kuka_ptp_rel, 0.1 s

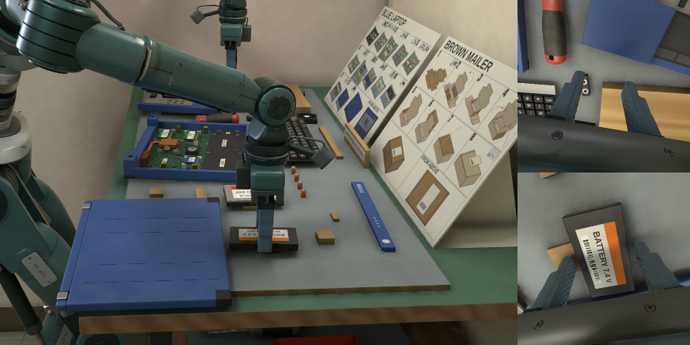R joints 73 91 -93 95 -91 69 -158, 345 -539 35, 0 0 -100, -31 -95 0, 68. L joints 101 28 -110 88 -79 75 -146, 506 123 123, 0 0 -100, 38 92 0, 44. Torso joints 420. Base. Camera 3 -1402 506, 33 87 -37, 94 -34 3

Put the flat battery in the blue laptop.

R: PTP_REL {A1 -0.01, A2 -0.05, A3 0.00, A4 -0.06, A5 0.02, A6 0.01, A7 -0.03}
R: GRIP(42.9)
